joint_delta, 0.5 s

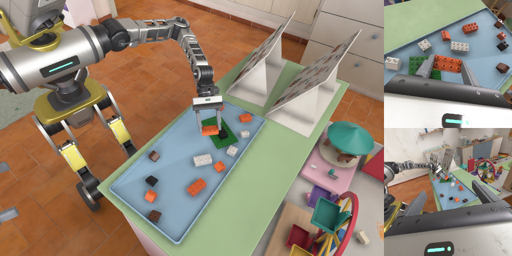R joints 44 48 -5 89 -53 89 -51, 456 -239 342, 10 98 -16, 99 -10 3, 110. L joints -12 77 -1 113 -95 36 -16, 456 335 85, 63 -40 -67, -54 -84 0, 62. Torso joints 322. Base. Camera 856 -94 774, -49 42 -76, 65 76 0

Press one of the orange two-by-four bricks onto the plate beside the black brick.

R500500500499500500500500 L247362783529376546566490
